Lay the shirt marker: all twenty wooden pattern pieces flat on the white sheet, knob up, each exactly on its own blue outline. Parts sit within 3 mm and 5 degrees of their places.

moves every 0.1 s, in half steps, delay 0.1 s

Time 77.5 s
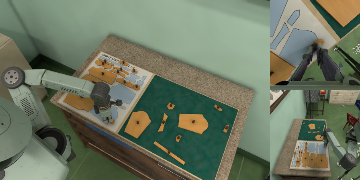C557 R462746369500600500527500404011e373680383

R503460505
R509460522
R517466543
R529476571500502500500
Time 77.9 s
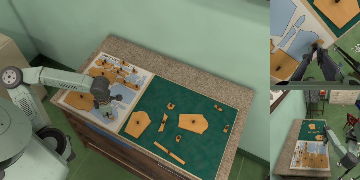C557 R464738372500600500527500404011e373677382

R539488595
R543496608502502499500
R545500612
R545500612502502499500
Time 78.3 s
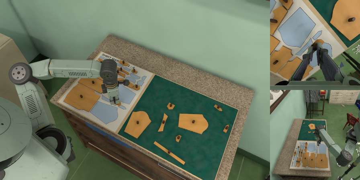C557 R472736393500600499526499403011e381678387

R545502612
R546502613504502500500
R546504613
R542508606504502498500
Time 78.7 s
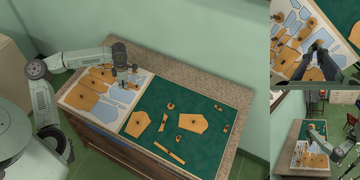C557 R482736417500600499524499403011e394681393

R537512596502502499500
R527514567
R518514540
R507512519
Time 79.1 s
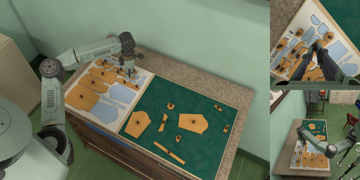C557 R490738435500600499524499403011e407684398

R503508505
hold
R500502500
hold
hold
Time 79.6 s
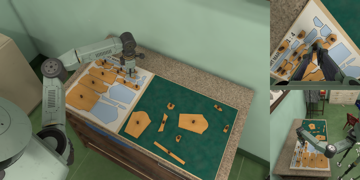C557 R490740436500600500523500403011e408685398

R498510501
R500522500
R500530500
R500530500
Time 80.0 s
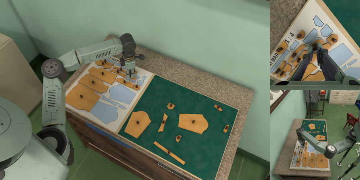C557 R490743436500600500524500403011e408686399

R500524500
R500518500
R500510500
R500504500500500500517
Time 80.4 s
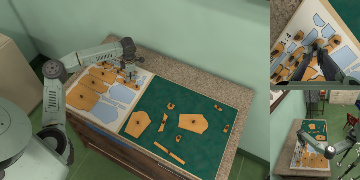C557 R490748436500600500523500403011e408689399

hold
hold
hold
hold
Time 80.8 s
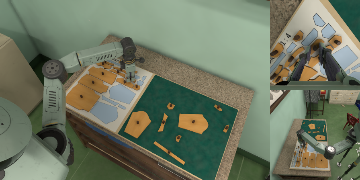C557 R490748436500600500523500403025e408689399

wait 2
R500492500
R500484500
R504472498
R510466493
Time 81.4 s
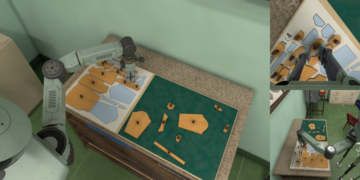C557 R490746436500600500523500403028e408688399

R529464477500504500500
R550470457500506500500
R576480437500508500500
R592490425500510500500
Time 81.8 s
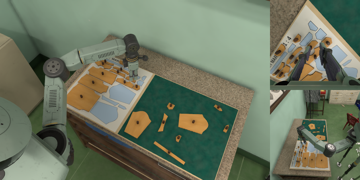C557 R496739431500600500521500402028e412685399

R602496417500512500500
R603500415500512500500
R601502416500510500500
R598502419500510500500
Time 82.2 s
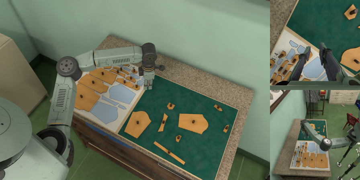C557 R517738413500600500513500401028e428683398

R596506420500510500500
R592512425501510497500
R575514440501508497500
R549512460499506498500
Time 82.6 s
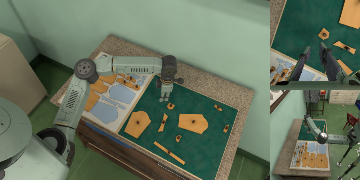C557 R538739396500600500506500400028e448683395

R523510479
R510508493
hold
R500502500
